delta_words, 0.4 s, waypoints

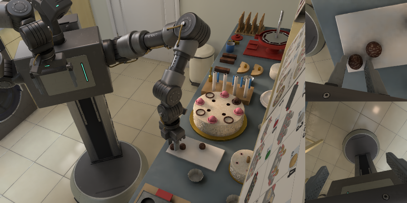R -400 557 748, 0 100 0, -98 0 -22, 110. L -6 886 713, 0 100 0, 60 0 -80, 33. Base. Camera 1758, -7 66 75, 99 10 0

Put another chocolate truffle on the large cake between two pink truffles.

R away 1 L down 6 tipaway 0 close 3 B500500499
